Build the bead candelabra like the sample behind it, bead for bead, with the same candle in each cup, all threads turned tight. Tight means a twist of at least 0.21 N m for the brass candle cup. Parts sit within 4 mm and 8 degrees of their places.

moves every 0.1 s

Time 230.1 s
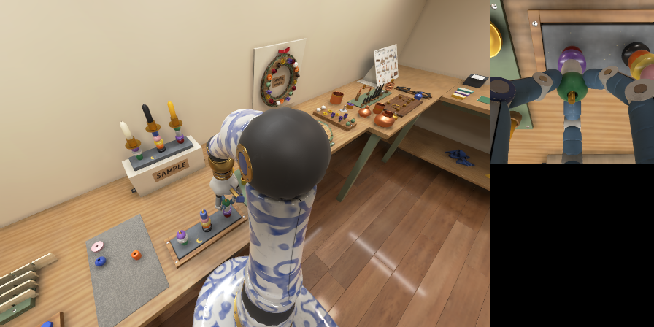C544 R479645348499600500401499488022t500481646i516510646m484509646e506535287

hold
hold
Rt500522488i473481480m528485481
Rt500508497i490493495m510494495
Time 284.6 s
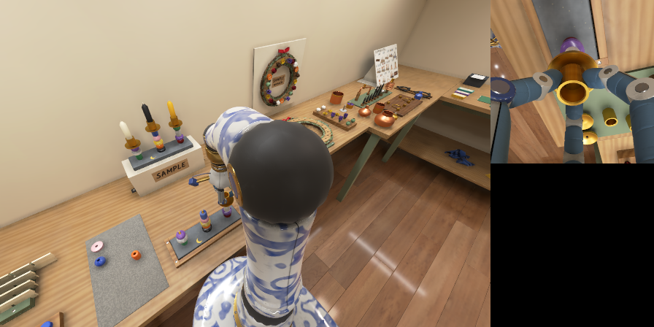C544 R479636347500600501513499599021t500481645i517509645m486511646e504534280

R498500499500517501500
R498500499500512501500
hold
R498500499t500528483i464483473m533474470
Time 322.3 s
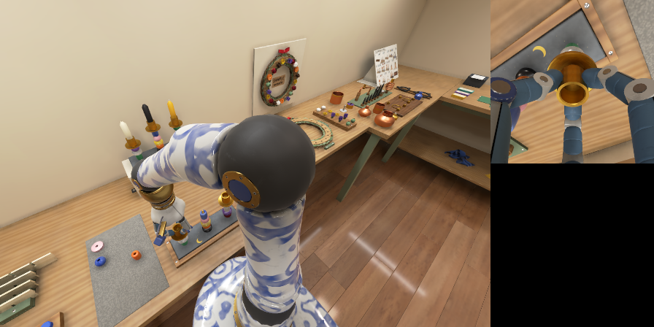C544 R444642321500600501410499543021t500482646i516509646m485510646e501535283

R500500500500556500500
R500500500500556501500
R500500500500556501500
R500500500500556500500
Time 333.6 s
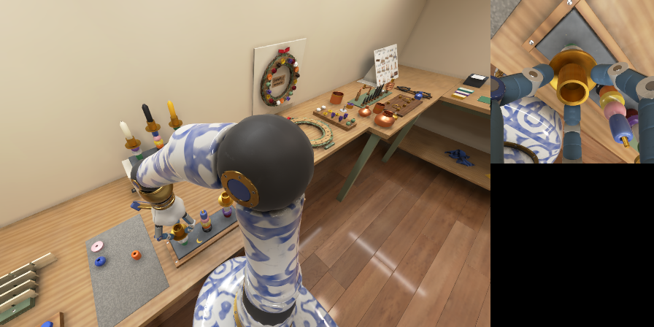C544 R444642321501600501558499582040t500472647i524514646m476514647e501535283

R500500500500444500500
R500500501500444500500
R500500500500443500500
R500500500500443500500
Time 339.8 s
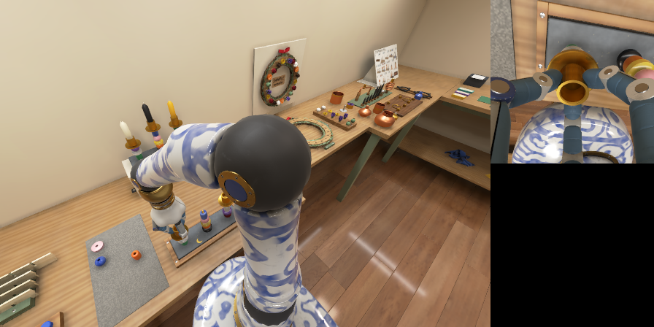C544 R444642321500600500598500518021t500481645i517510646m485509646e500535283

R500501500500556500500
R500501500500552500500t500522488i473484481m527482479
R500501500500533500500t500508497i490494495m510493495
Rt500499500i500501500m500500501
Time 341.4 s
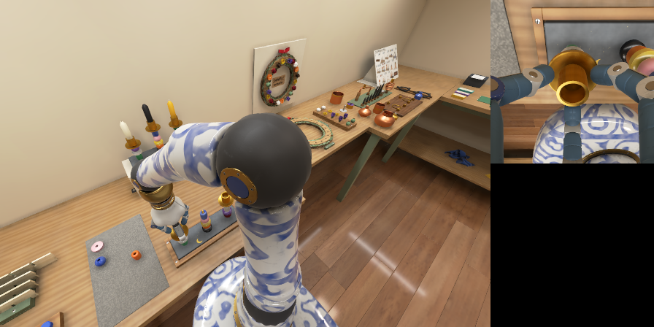C544 R443642320501600500597499522040t500472646i524514646m476514646e500535284

R500500500500444500500
R500499500500444500500
R500499500500445500500
R500500500500444500500
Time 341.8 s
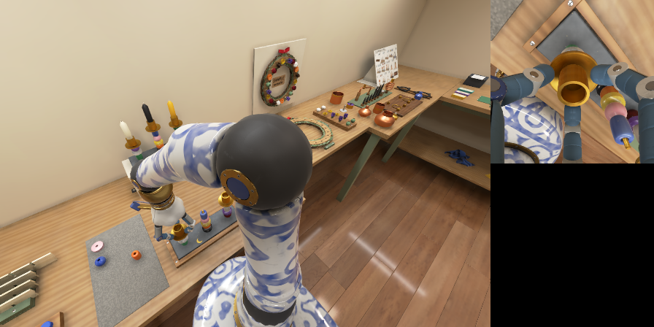C544 R443642321501600500558499582040t500472647i524514646m476514646e500535284

R500500500500444500500
R500500500500444500500
R500500500500444500500
R500500500500444500500
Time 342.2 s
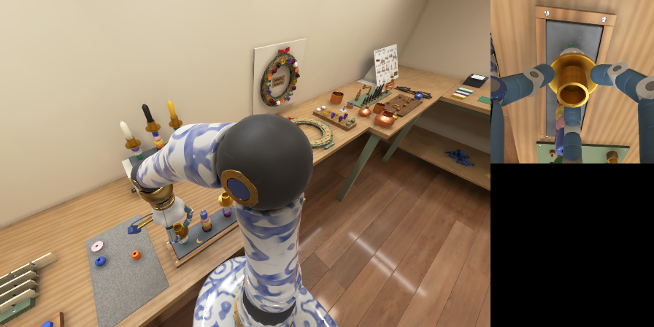C544 R443642321500600500468500595040t500472647i524514646m476514646e501535284

R501499500500444500500
R501499500501444500500e503500501
R500500500501444500500
R500500500500444500500
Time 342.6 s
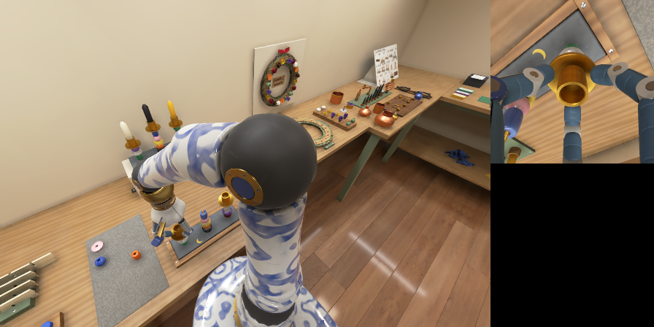C544 R443642321499600501408499539040t500472647i524514646m476514646e501535284

R500500500500444499500
R500499500500444499500
R500499500500444500500
R500500500500444500500
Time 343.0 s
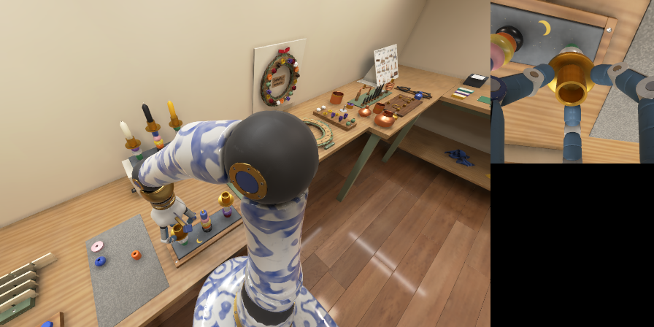C544 R443642321499600500409499458040t500472647i524514646m476514646e502535285

R500500500500444500500
R500500501500444500500
R500499500501444500500e512504519
R500499500501445500500
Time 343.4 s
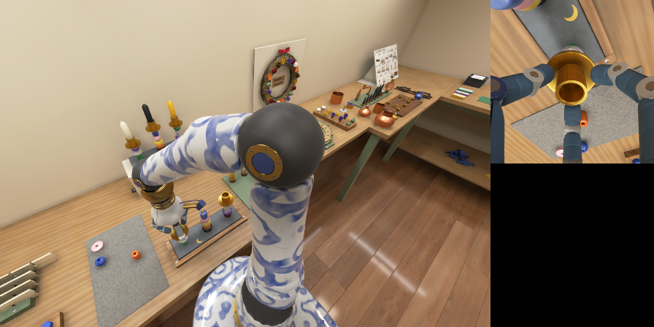C544 R443642321500600500471500404040t500472647i524514646m476514646e506536292

R501500500500444500500
R500500500500445500500
R500500500500444500500e516514536
R500500500500449500500
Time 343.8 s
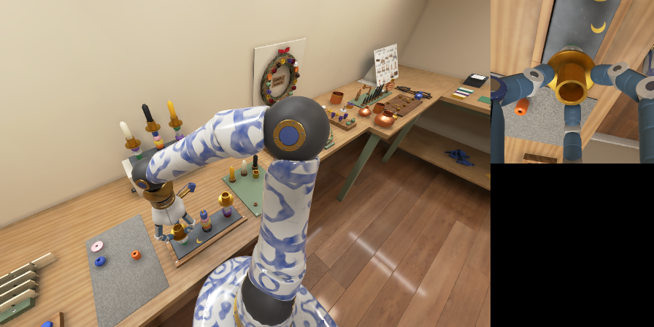C544 R444642320500600499551499414040t500472647i524514646m476514646e514541307

R500500500500468500500
hold
hold
hold
hold
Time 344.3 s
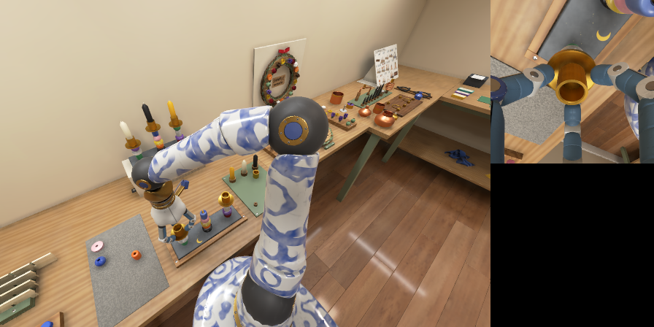C544 R444642320500600499566499425040t500472647i524514646m476514646e516544312

Rt500503500i499499501m502499501
R500499501t500506500i497498501m503498501
Rm504497500
R500500500t500506500i495497500m505497500
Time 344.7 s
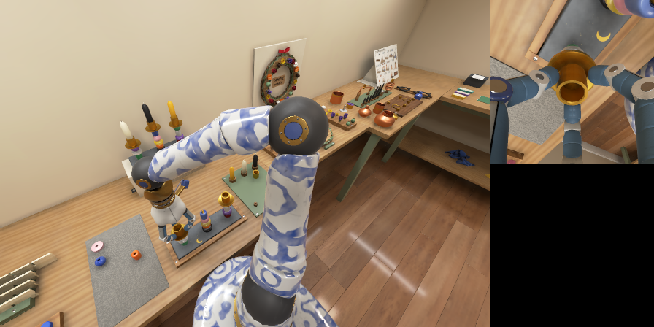C544 R444642321500600499566499425032t500478647i521513647m479512647e516544312

Rt500506500i495497500m505497500
Rt500501500i495497500m505497500
Ri495497499m505497499
Rt500508497i492495496m508495496
Rt500521490i478487487m522488487
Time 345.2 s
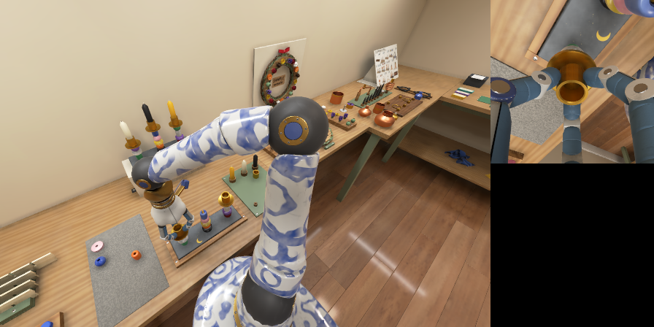C544 R444642321500600499566499425024t500480647i517510647m483509647e516544312

Rt500531482i467481474m533481474
R500500500500503500500t500533480i464479470m536479470
R501499500500520500500
R501499499500539500500
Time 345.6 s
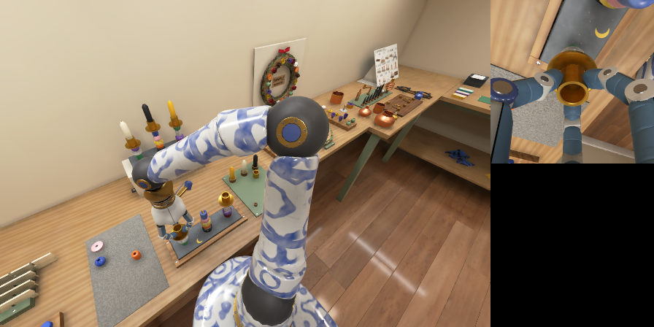C544 R444642321500600499550499413021t500482646i516510646m484510646e515542310

R501499499500548500500t500531481
R501499499500550500500i465479471e483486464
R500499499500550500500
R500499499500551500500
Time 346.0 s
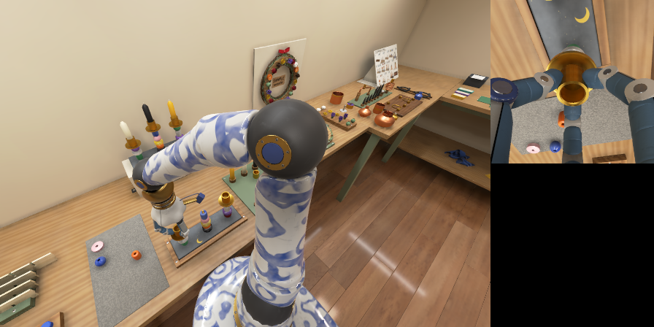C544 R444642321500600500487500401021t500482646i516510646m484510646e508537296

R501500499499550500500
R501500499499550500500
R500500499500551500500
R500500499500550500500
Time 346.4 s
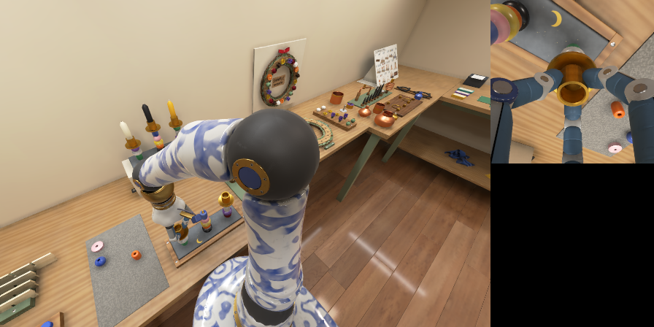C544 R444642321499600500423500436021t500482646i516510646m484510646e503535287

R500500499499550500500
R500500499499550500500
R500500499500550500500
R500500499500550500500
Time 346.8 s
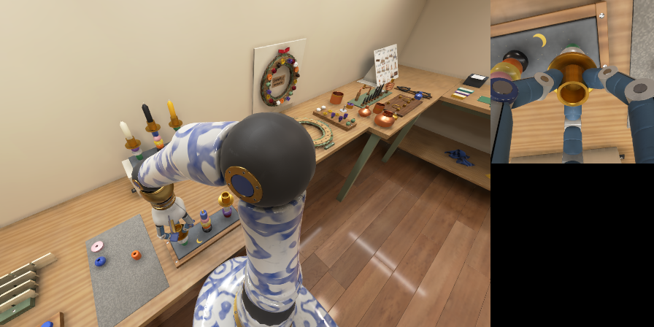C544 R444642321500600501401500516021t500482646i516510646m484510646e501535284

R500500499500549501500
R500500499500549501500
R500500499500550500500
R500500500499549500500
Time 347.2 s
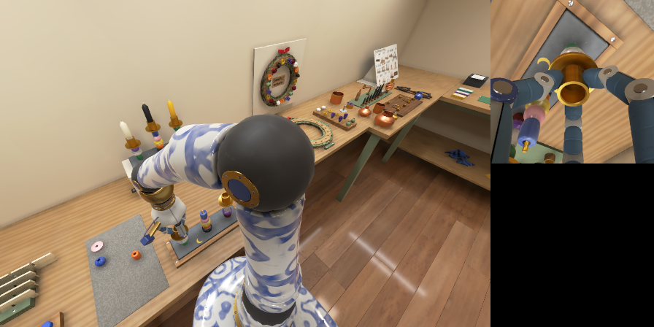C544 R444642321500600501437499578021t500482646i517510646m485510646e501535283

R499500500500545500500m534477471
R499500500500540500500
R500500500500538501500
R500500500500536501500
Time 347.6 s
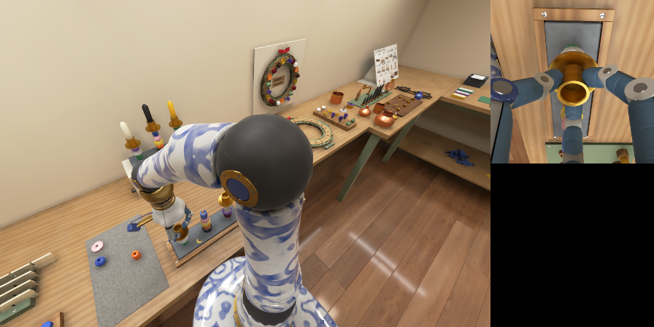C544 R444642321500600500486500599021t500482646i517509646m485510646e501535283

R500500500500530500500
R499500500500523500500i463481470m532476471
R499500500500519500500
R499500500500517500500
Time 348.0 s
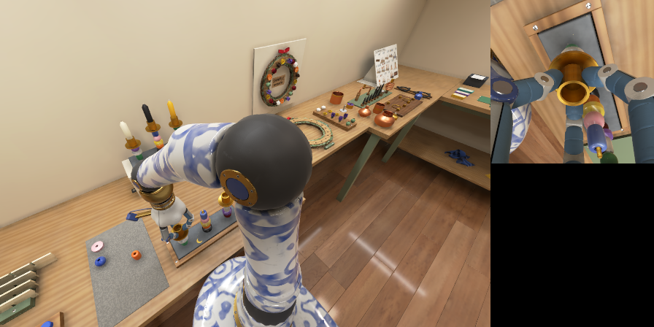C544 R444642321501600500526500596021t500482646i518508646m486511646e500535284

R499500500500511500500
Ri462483470m531474471
hold
hold
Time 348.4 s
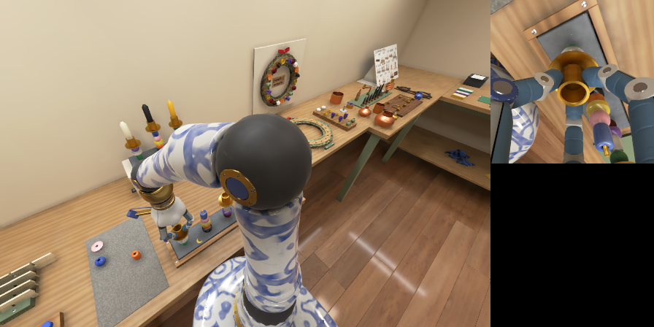C544 R444642321501600500532500595021t500482646i518508646m486511646e500535284

Rt500516492i478490488m518486488
Rt500500499i500499500m501500500
Rt500499500i501500500m499500500
Rt500499500i501500500m499500500
Rt500499500i501501500m499500500
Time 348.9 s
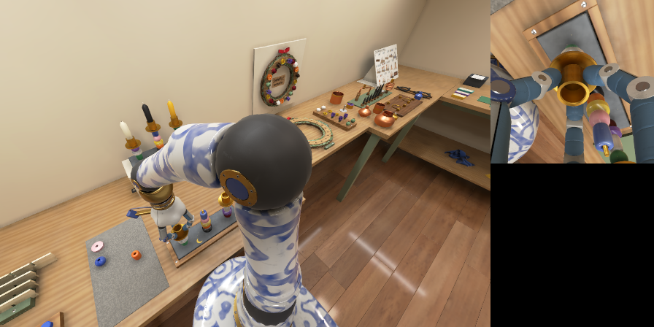C544 R444642321501600500533500595025t500480647i520509647m484513647e500535284

Rt500498500i502501500m499500500
Rt500492500i506505500m493502500
Ri504504500m491502500
Rt500495500m493501500
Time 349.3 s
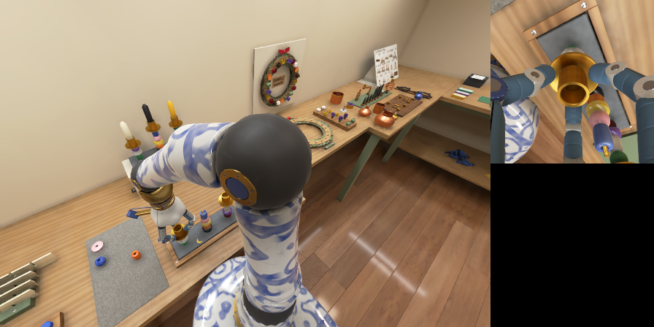C544 R443642321501600500532500595039t500472647i524513647m477514647e500535284

Rm497500500
Ri500501500
R501499500m501500500
R501498500500490500500
R500499500500472500500
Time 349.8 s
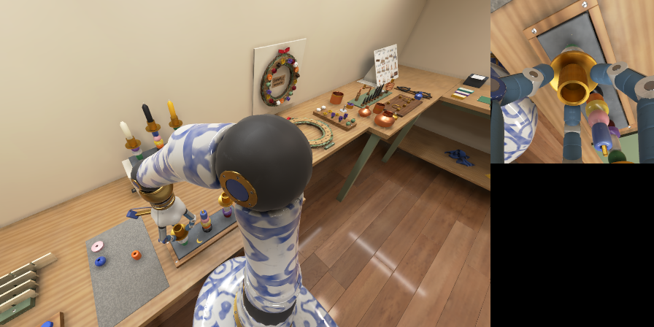C544 R444642321501600500527500596040t500472647i524514647m476514647e500535283

R500500500500458500500
R500500501500453500500
R500500500501463500500
R500500500500483500500
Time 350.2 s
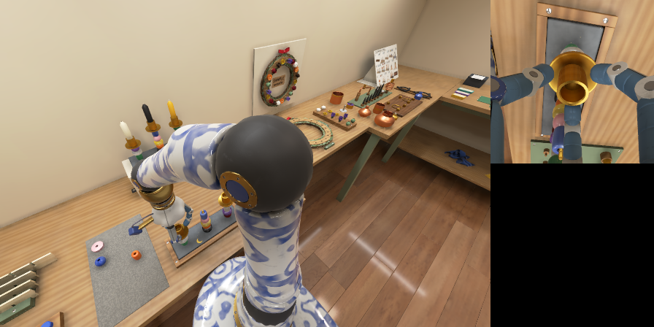C544 R444642321500600501468499595040t500472647i524514647m476514647e500535283

hold
R500500500500500500500
hold
R500499500
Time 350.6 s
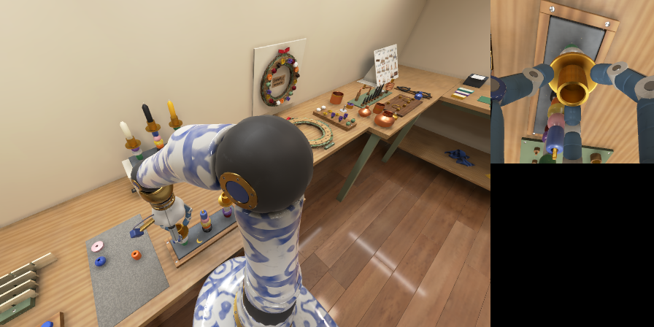C544 R443642321500600501464499593040t500472647i524514647m476514647e500535283

hold
R499499501
Rt500503500i497498500m503498500
R499500501t500505500i495497500m504497500
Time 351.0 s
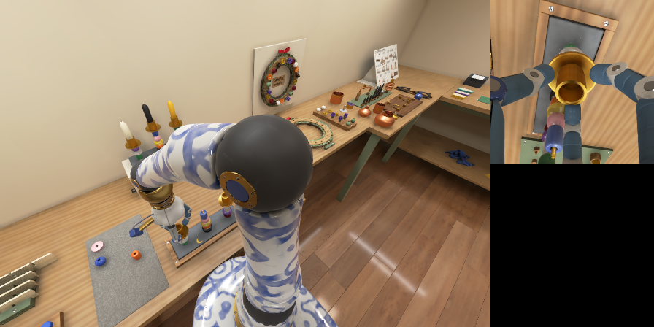C544 R443642321500600501464499593039t500472647i524514647m477514647e500535283

Rt500505500m505497500
Rt500505500i495497500m505497500
Rt500505500i495497500m505497500
Rt500501500i495497500m505497500
